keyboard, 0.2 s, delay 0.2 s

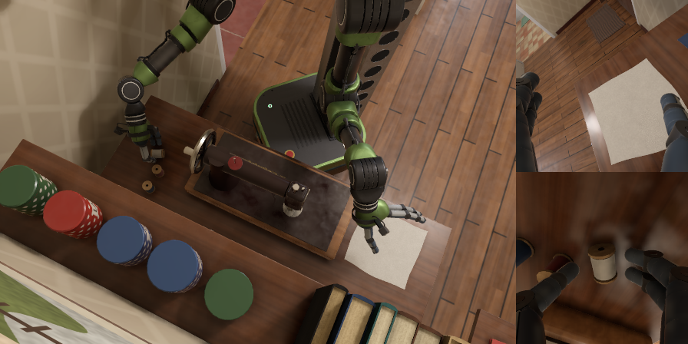R -347 1235 480, 13 98 -18, 2 18 98, 49, tips 0 -34 146, 12 33 147, -12 33 146. L 363 1085 183, 72 61 -34, -69 52 -50, 126, tips 0 75 145, 12 -74 147, -12 -74 147. Camera 1271, -1 95 31, 100 1 0

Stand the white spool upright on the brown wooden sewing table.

L> f1 s1
